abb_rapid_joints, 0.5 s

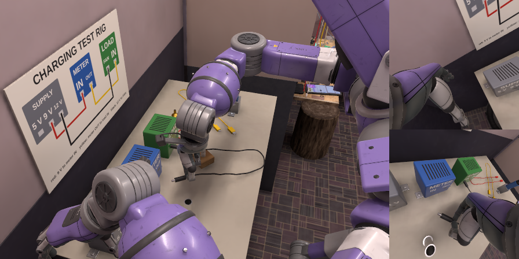R joints 120 13 -95 96 81 -99 144, 472 28 81, -19 30 -93, 44 -82 -36, 0, tips 17 37 107, 19 52 108, 7 45 64, -10 43 57. L joints 93 62 -43 104 57 -86 40, 571 335 193, 0 0 -100, -99 -17 0, 96, tips 15 12 123, 21 -106 124, 4 -106 125, -13 -107 122. Torso joints 370. Base. Camera 295 587 732, 22 -74 -64, -96 -28 0
T_ROB_R: MoveAbsJ [120.2,12.7,-94.9,95.9,80.7,-98.9,143.7], vmax, fine, tool0;
T_ROB_R: g_MoveTo 0.0;
T_ROB_R: Set_thumb [17.3,36.6,106.5];
T_ROB_R: Set_index [19.1,51.8,107.9];
T_ROB_R: Set_middle [6.9,45.0,64.1];
T_ROB_R: Set_ring [-9.9,42.6,57.0];
T_ROB_L: MoveAbsJ [92.6,62.1,-42.7,103.9,57.0,-86.1,39.8], vmax, fine, tool0;
T_ROB_L: g_MoveTo 96.0;
T_ROB_L: Set_thumb [15.1,12.0,123.1];
T_ROB_L: Set_index [21.1,-105.7,124.2];
T_ROB_L: Set_middle [4.0,-106.2,125.3];
T_ROB_L: Set_ring [-12.5,-106.9,121.5];
Set_torso [369.6];
Set_base [0.0,0.0,0.0];

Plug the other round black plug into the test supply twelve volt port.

T_ROB_R: MoveAbsJ [118.0,1.8,-91.8,75.6,84.7,-96.3,154.2], vmax, fine, tool0;
T_ROB_R: g_MoveTo 0.3;
T_ROB_R: Set_thumb [18.3,44.5,102.6];
T_ROB_R: Set_index [20.1,44.9,104.0];
T_ROB_R: Set_middle [6.9,45.2,63.1];
T_ROB_R: Set_ring [-9.9,42.7,56.8];
T_ROB_L: MoveAbsJ [92.8,62.1,-42.6,103.9,57.1,-86.2,39.7], vmax, fine, tool0;
Set_torso [368.6];
Set_base [-0.2,0.0,0.0];
